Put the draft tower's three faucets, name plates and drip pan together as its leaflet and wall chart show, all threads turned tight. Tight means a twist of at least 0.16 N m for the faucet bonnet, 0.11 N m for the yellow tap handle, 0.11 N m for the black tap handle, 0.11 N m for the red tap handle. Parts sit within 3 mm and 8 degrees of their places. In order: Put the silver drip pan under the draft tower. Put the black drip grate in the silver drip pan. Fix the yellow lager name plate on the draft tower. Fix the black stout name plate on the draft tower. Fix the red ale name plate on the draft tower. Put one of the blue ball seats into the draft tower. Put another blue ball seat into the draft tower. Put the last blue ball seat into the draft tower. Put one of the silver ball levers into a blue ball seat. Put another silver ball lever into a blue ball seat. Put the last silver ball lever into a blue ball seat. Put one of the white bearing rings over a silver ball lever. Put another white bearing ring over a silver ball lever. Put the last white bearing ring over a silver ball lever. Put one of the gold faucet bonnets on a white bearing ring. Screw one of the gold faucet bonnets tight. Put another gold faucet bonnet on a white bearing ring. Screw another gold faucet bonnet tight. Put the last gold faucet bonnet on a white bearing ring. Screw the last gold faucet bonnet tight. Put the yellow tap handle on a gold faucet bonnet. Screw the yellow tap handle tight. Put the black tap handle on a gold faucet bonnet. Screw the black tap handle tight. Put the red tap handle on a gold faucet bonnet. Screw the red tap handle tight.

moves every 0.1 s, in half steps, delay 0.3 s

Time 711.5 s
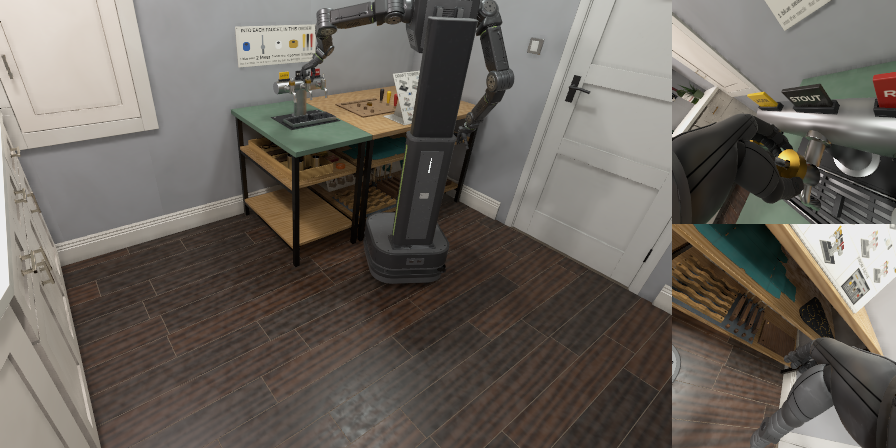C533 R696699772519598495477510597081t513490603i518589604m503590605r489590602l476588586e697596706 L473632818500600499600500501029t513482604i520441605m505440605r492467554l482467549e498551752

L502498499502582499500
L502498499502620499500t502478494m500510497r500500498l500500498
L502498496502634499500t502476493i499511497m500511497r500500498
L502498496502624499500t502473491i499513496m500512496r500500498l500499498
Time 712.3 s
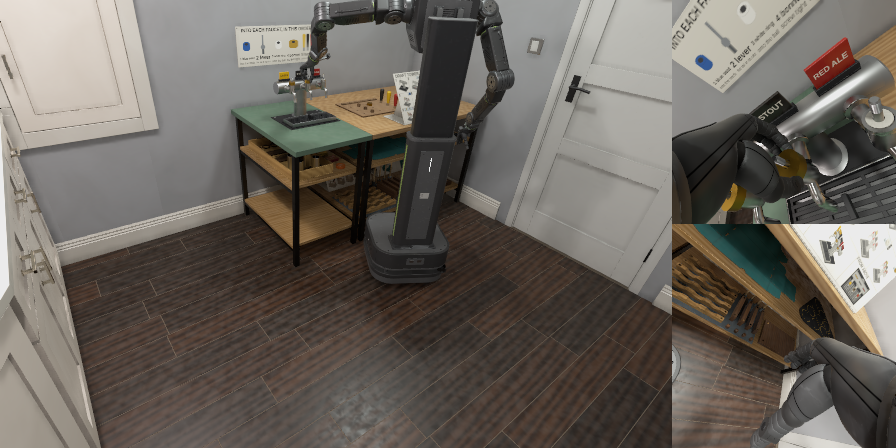C533 R696699771519598495477510597081t513490603i518589604m503590605r490590602l476588586e697596706 L473632818501600499569498427028t513482604i520441605m505441605r492467549l482467544e495544742

L502498499503562500500t501475492i498515496r499499499
L502498499501558502500
L502498499501556502500
L502498499503558500500
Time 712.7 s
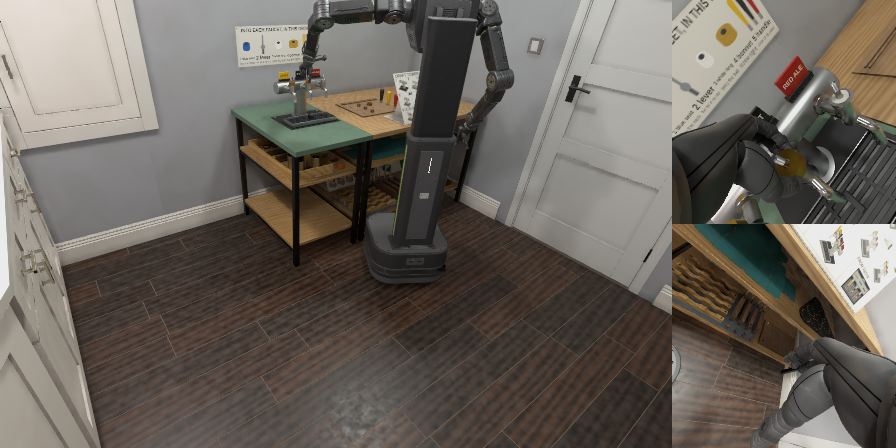C533 R696699772519598495477510597081t513490603i518589604m503590605r489590602l476588586e697596706 L473632818501600499531498405028t513481604i520440605m505440605r492466548l482466543e495543739

L500498500502580499500
L502498499502604499500
L502496499503592498500
L502496499503558498500
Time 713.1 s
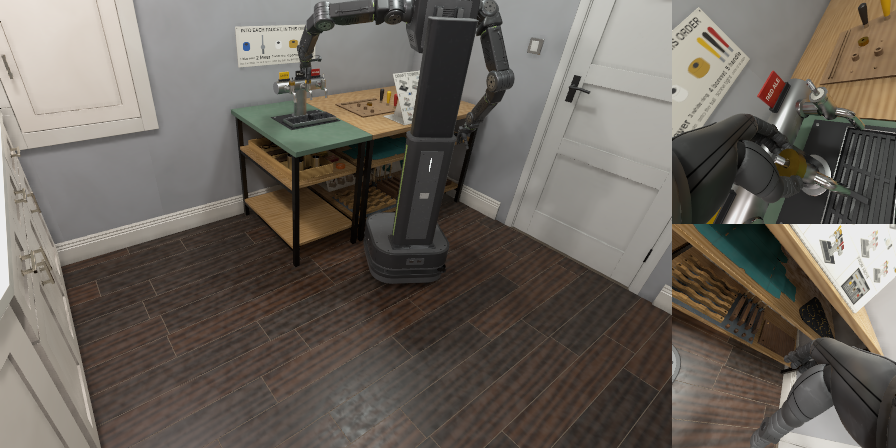C533 R696699772519598495477510597081t513490603i518589604m503590605r489590602l476588586e697596706 L473632818500600498491498400028t513481604i521440605m505440605r491465547l482465543e496546742

hold
hold
hold
hold
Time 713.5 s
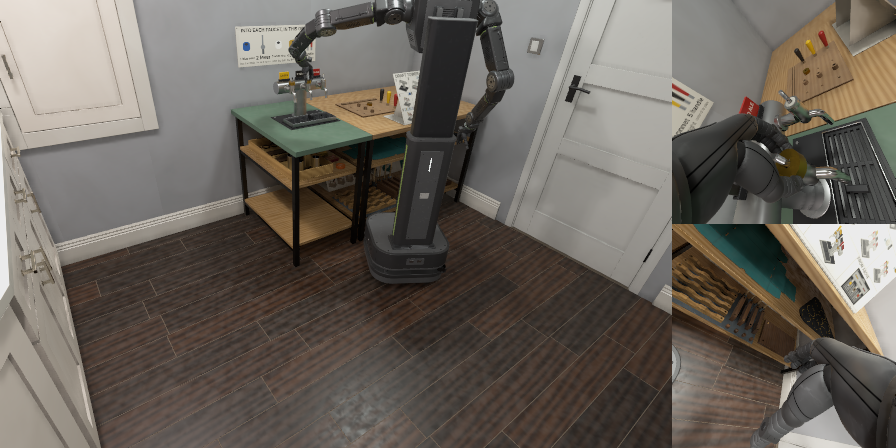C533 R696699772519598495477510597081t513490603i518589604m503590605r489590602l476588586e697596706 L473632818500600499453500412028t513481604i521440605m505440605r491465547l482465543e497551747

hold
Lt501478494i498512497m500511497r500499500l500499500
Lt500491498i499505499m500505499l500499500
Lt500501500i500499500m500499500r500501500l500501500
Li500499500r500501500l500501500
L503498498t500501500i500498500m500498500
Lt500502500i500498500m500498500
Lt500504500i500497500m500496500
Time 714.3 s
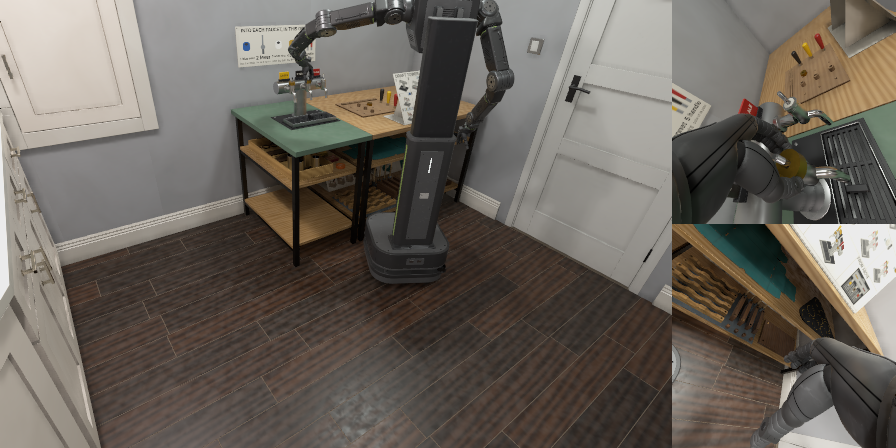C533 R696699772519598495477510597081t513490603i518589604m503590605r489590602l476588586e697596706 L473632818500600499452500412031t513483604i521439605m505439606r491466547l482465543e498552748

hold
L503498500500496500500m500499500r500500502l501501502
L501498502500462500500t499500500r500501503l501501504
L500500500498420501500i499500500r500500506
L502498496500404500500
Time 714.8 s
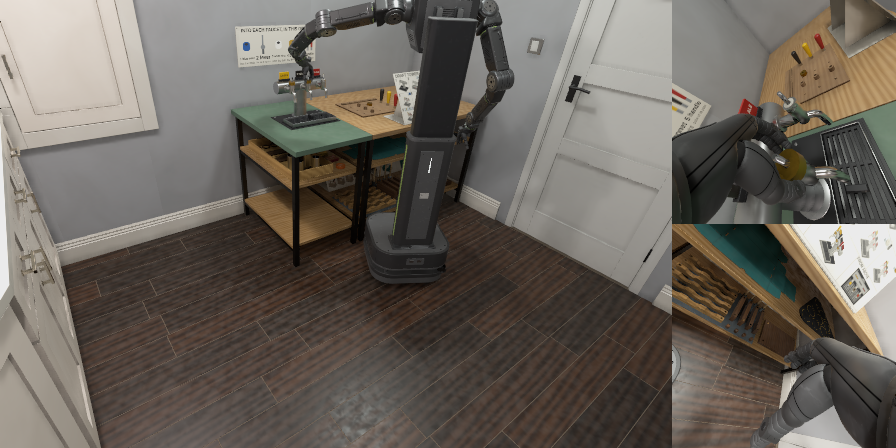C533 R696699772519598495477510597081t513490603i518589604m503590605r489590602l476588586e697596706 L473632818500600499452500412039t513487604i521435605m505434606r492466548l482466543e498552748

L505496496503414500500r500500503l500500501
L504494499503430500500r500500502l500500501
L506496501503438500500r500500502l500500501
L504498502502440499500l500500501
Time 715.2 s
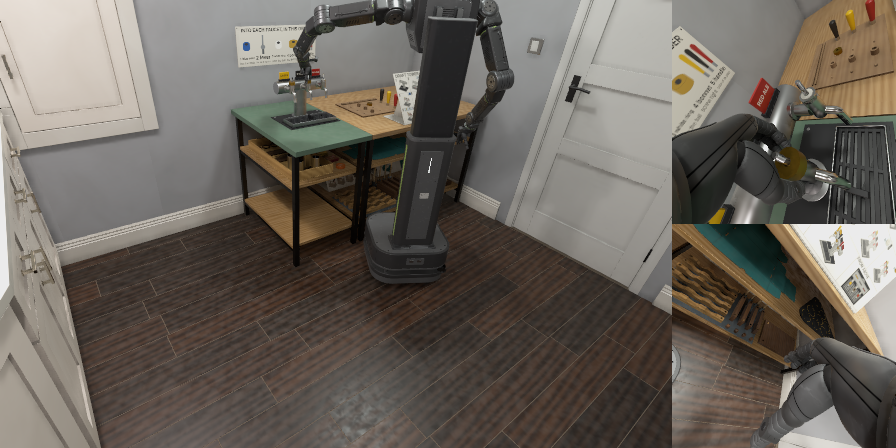C533 R696699772519598495477510597081t513490603i518589604m503590605r490590602l476588586e697596706 L473632818500600498491498400039t512486604i520435605m505435606r492466553l482467547e496547742

L504498502502438499500l500500501
L503498500501434502500l500500501
L501496502502428503500l500500501
L500494503502422503500
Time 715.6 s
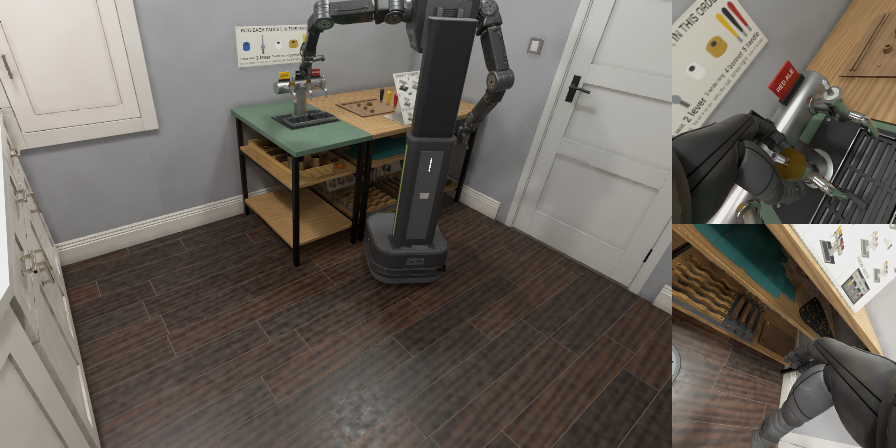C533 R696699772519598495477510597081t513490603i518589604m503590605r489590602l476588586e697596706 L473632818501600499528498404039t512486604i520435605m505435606r492466555l482467548e495543740

L500494503502402503500l501500501
L498496501501382502500
L498498501500366503500
L501498502500368503500
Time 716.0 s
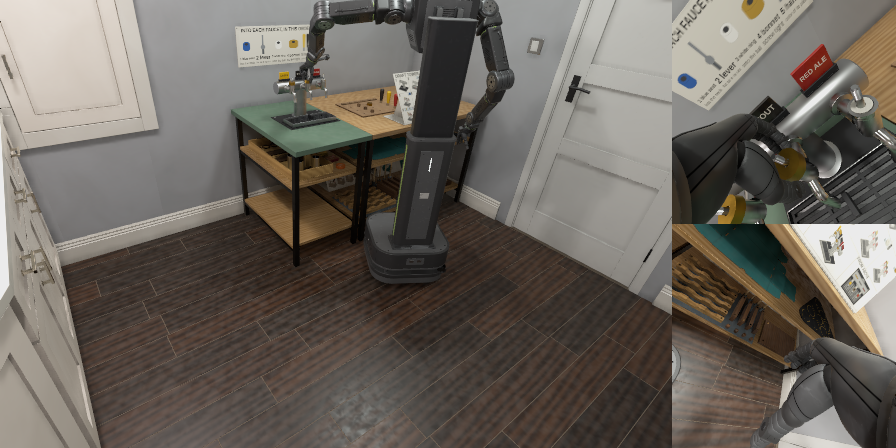C533 R696699771519598495477510597081t513490603i518589604m503590605r489590602l476588586e697596706 L474632818501600499565499424039t512486604i520435605m505435606r492466555l482467549e495543740

L504498499498404501500
L506498498498448501500
hold
L503498498498494501500
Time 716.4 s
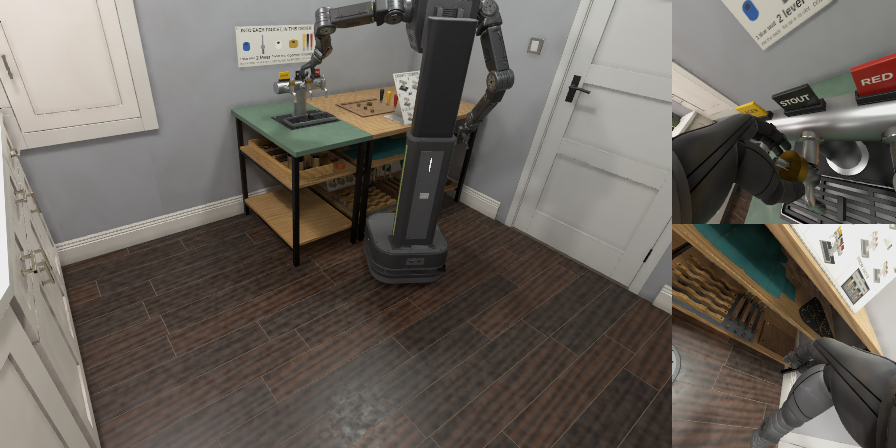C533 R696699772519598495477510597081t513490603i518589604m503590605r490590602l476588586e697596706 L473632819501600501599499487039t512487604i520435605m505435606r492466555l482467550e497550747

hold
hold
hold
Lt500495500i500505500m500506500
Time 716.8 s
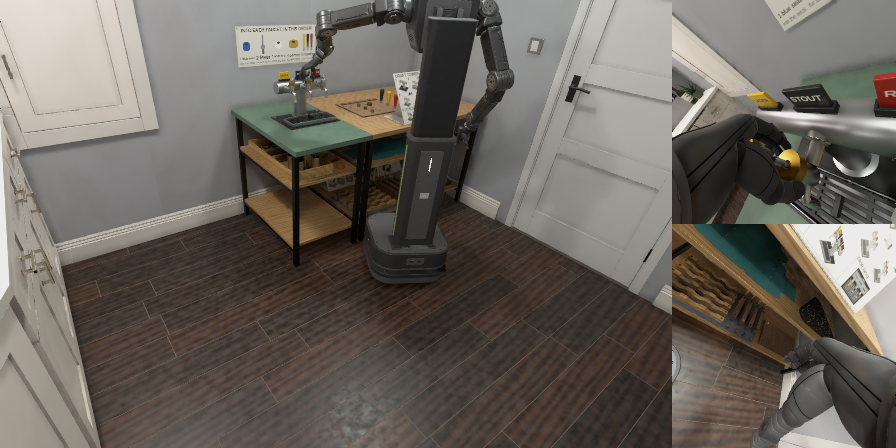C533 R696699772519598495477510597081t513490603i518589604m503590605r489590602l476588586e697596706 L473632818500600500600500501039t512486604i520435605m505435606r492466555l482467550e498552751

hold
Lt500495500i500506500m500506500
Lt500501500i500506500m500501500
Lt501491498i500505499m500505498r500500499
Lt502480495i499509497m500510496r500500497l500500498
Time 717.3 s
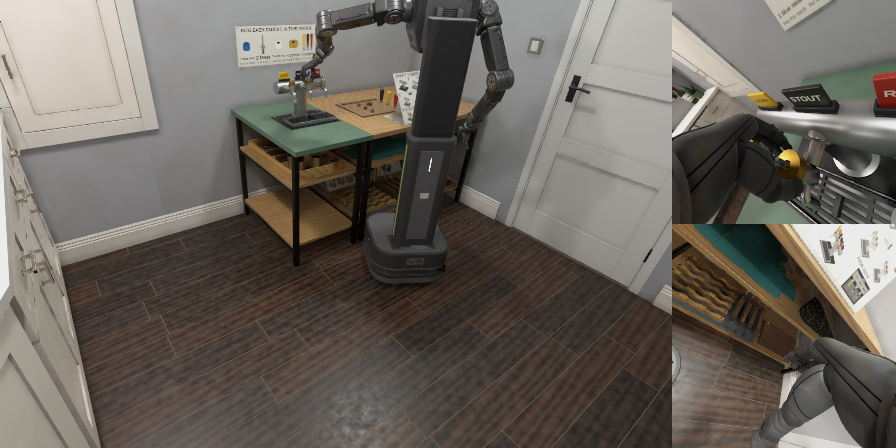C533 R696699772519598495477510597081t513490603i518589604m503590605r489590602l476588586e697596706 L473632818500600500600500501032t512484605i520440606m505440606r492466555l482467550e499553751

L503498498t502476493i498510497m500511496
hold
Lt502476493i498512497m499512496r500500498l500500498
Lr500500498
L502498499500522500500t503476493m500513496r500500498l501500498
L502498499500562500500t503475493i499513497r500500498l501499498
L502498499500598500500t503474492r500500498
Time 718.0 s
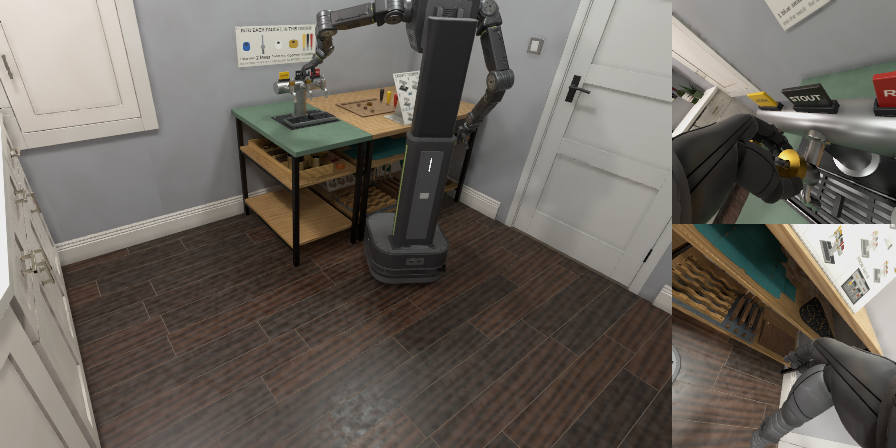C533 R696699772519598495477510597081t513490603i518589604m503590605r490590602l476588586e697596706 L473632819500600500600500501029t512482604i520441605m505441605r492466552l482467547e499553751

L503498498502620499500t502472491r500500498l500500498
L503498498502624499500t500473491i498513496r500499498l500500498
L504498499502620499500
L506500501502610499500t494474491l500499499
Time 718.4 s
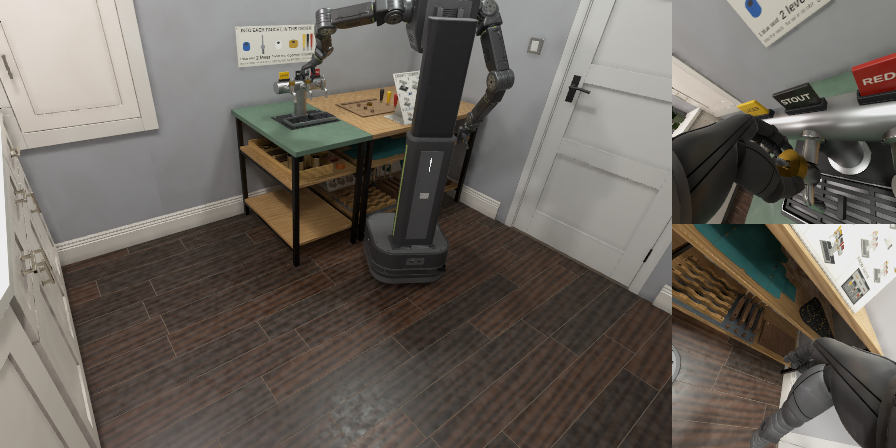C533 R696699772519598495477510597081t513490603i518589604m503590605r490590602l476588586e697596706 L473632818500600499597500474028t515482604i520441605m505442605r492466550l483466545e497550747

L506498501502594499500
L507498502503576500500t489476492i499517496r500499499
L503496500503564500500t488477492m501514495
L502496499503558500500t486477492m501514494
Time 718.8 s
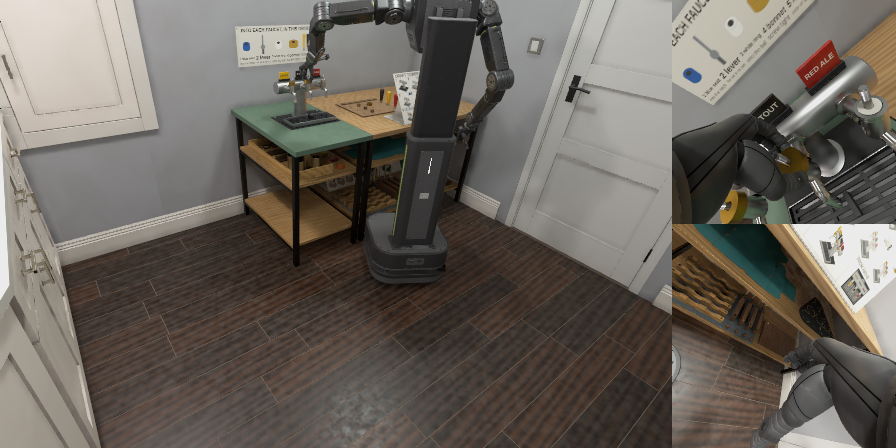C533 R696699771519598495477510597081t513490603i518589604m503590605r489590602l476588586e697596706 L473632818501600498558498418027t521480604i519439605m504442605r492466548l482466543e495544739

L499496498503548500500i499513496r499499499
L498496497503530500500t485477491
hold
hold
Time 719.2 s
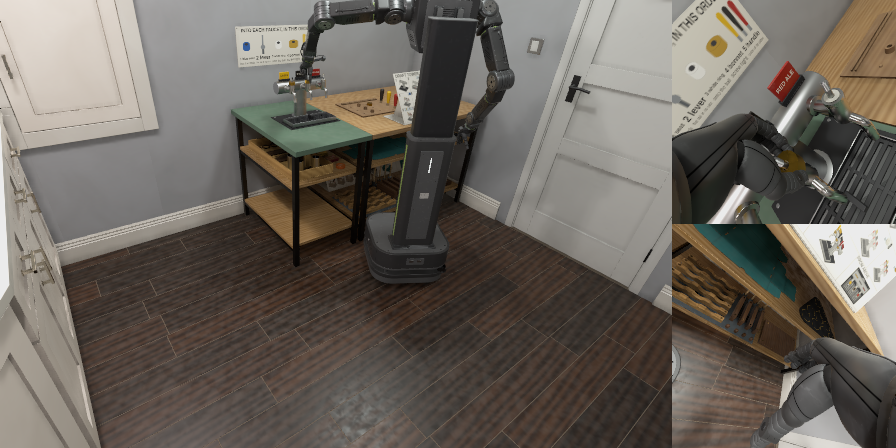C533 R696699772519598494477510597081t513490603i518589604m503590605r489590602l476588586e697596706 L474632819500600498520498402025t521479604i519442605m505441606r492465547l482465543e495544740

hold
hold
L500498497500532500500
L500498497500562500500
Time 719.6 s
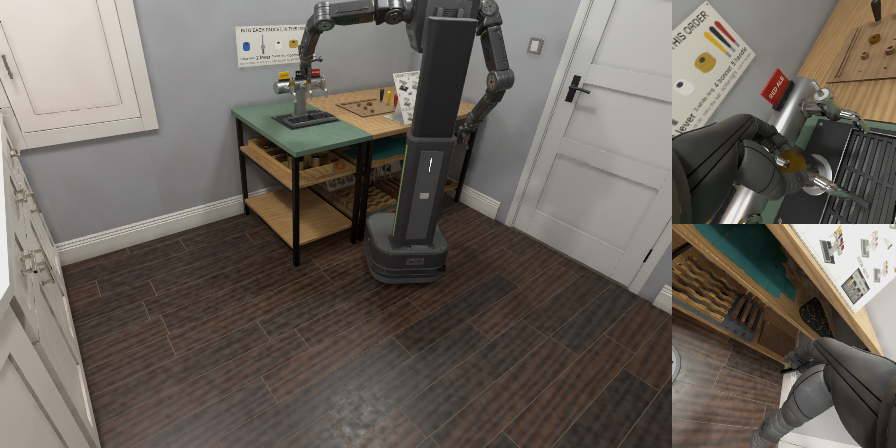C533 R696699772519598495477510597081t513490603i518589604m503590605r489590602l476588586e697596706 L473632819500600500509500400026t521480604i519441605m505441605r491464547l482465543e495545740

L500496497502582499500
L504496499503566498500t487475491i500515496m501513495
L509496498503540498500t495478493
Lt504485496i499517495
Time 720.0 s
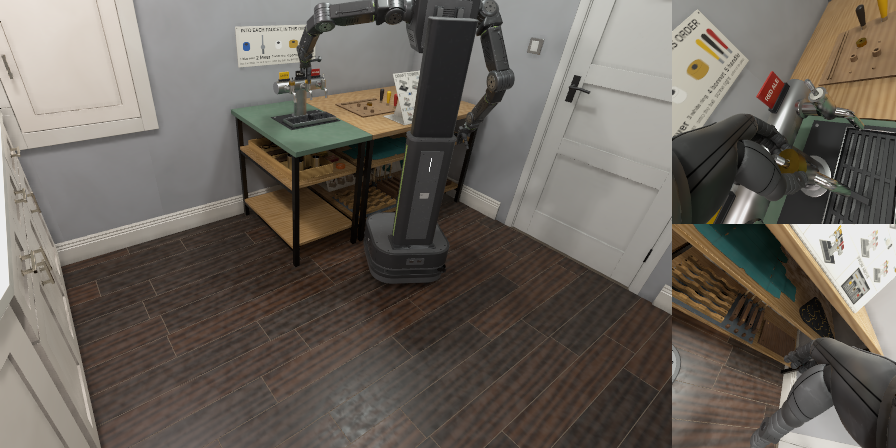C533 R696699772519598495477510597081t513490603i518589604m503590605r490590602l476588586e697596706 L473632818500600499495499400028t517481604i519440605m505441605r491464547l482465543e496546741

Lt514490498i498513497m499508497
hold
hold
L514496489t512492498i499511497m500505497r500500501
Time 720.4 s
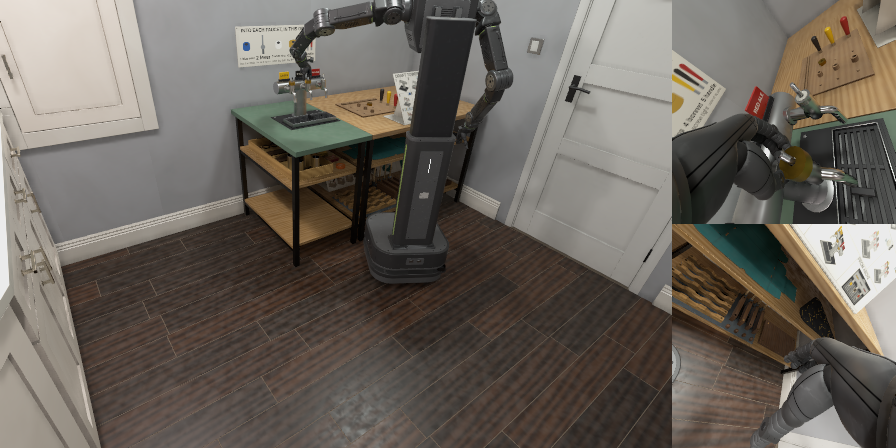C533 R696699772520598494477510597081t513490603i518589604m503590605r490590602l476588586e697596706 L472632820500600501467501405009t499466599i521442605m506447604r491464547l482465543e497550744

Lt512503502i499503499m500498500r500500503l501501502
Lt510516504i500494500m500488501r500502507l501501505
Lt508522505i500490500m500485502r500501504l500501504
Lt511522504i501491500m500487501
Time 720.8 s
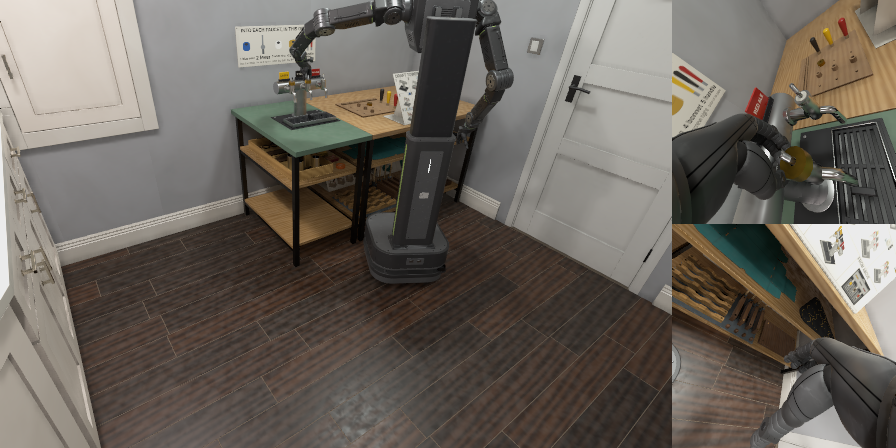C533 R696699772520598494477510597081t513490603i518589604m503590605r489590602l476588586e697595706 L472632820500600501467501406010t500467599i520442605m505447604r491464547l482465543e497550744

Lt513515501m500494500r500500502l500500501
Lt506505500i500499500l500500501
Lt502499500l500500501
Lt498497500r500500502l500500501
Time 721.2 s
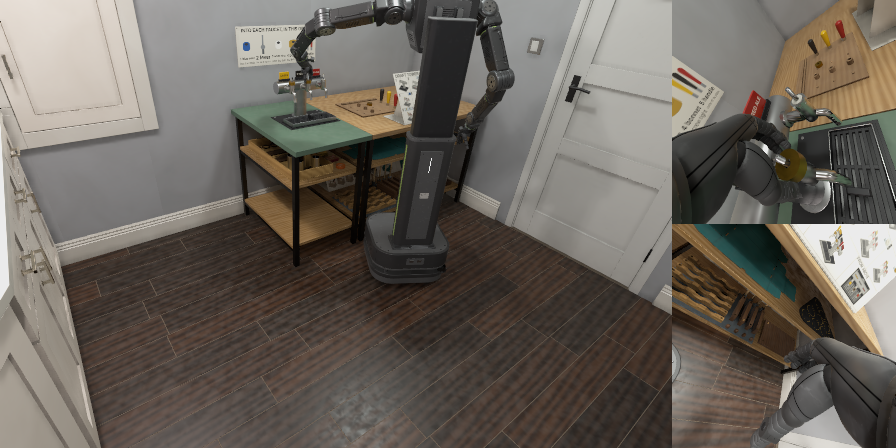C533 R696699771519598495477510597081t513490603i518589604m503590605r489590602l476588586e697596706 L473632818500600500466500406042t508487604i520433605m505433606r491465552l482466547e497550743

Ll500500501
L503490498
L503478498t500499500
L502466499l501500501
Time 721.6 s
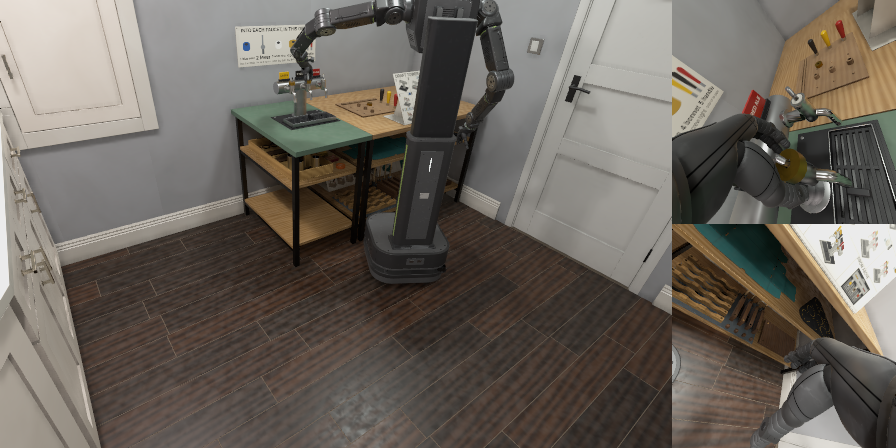C533 R696699772519598495477510597081t513490603i518589604m503590605r489590602l476588586e697596706 L473632819501600500466500406047t513491604i520431605m505431605r491466554l482466548e497550744

L502454499r500501500
L503450500
L503450500l500501501
L503460500
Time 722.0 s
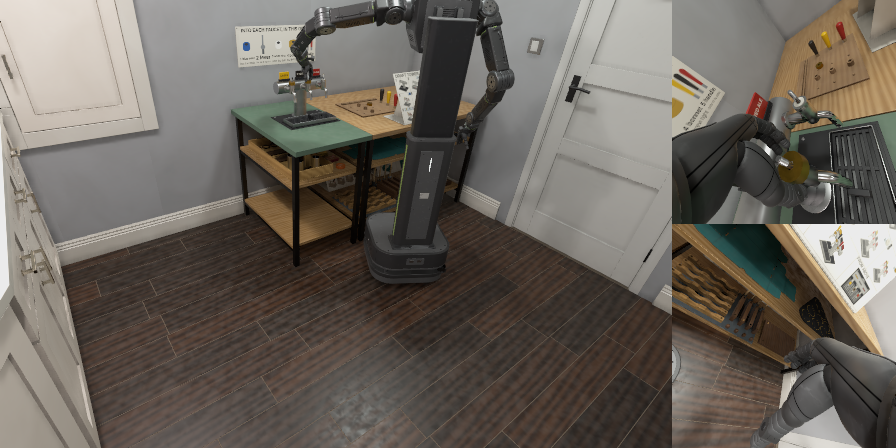C533 R696699772519598495477510597081t513490603i518589604m503590605r489590602l476588586e697596706 L473629818500600500466500406046t513490604i520431605m505431605r491466555l482467549e496549743

hold
L502488499
L502496499
hold
